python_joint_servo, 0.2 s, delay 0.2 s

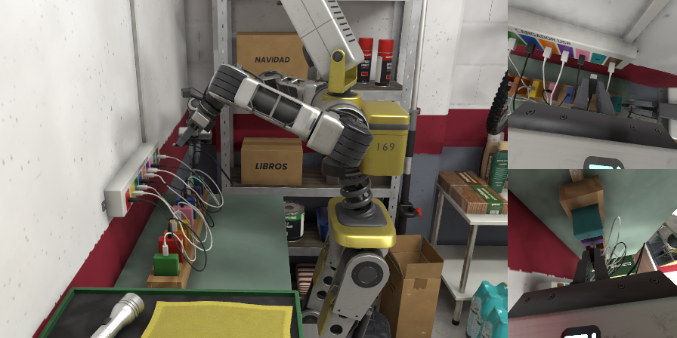R joints 93 56 -109 74 138 -70 -90, 496 -262 166, -4 64 -76, -100 -5 1, 9. L joints 113 -10 -106 80 76 -76 -84, 503 -121 284, 64 3 -77, 5 -100 0, 15. Torso joints 464. Base. Camera 197 1208 703, 6 -93 -35, -100 -6 0
right.servo_j([1.624, 0.975, -1.907, 1.290, 2.416, -1.215, -1.564])
right.gripper.move(0.009)
left.servo_j([1.978, -0.180, -1.855, 1.391, 1.322, -1.327, -1.458])
left.gripper.move(0.015)
torso.move(0.464)
base.move(0.000, 0.000, 0.000)

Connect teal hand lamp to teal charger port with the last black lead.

right.servo_j([1.585, 0.975, -1.900, 1.288, 2.411, -1.179, -1.584])
right.gripper.move(0.000)
left.gripper.move(0.000)
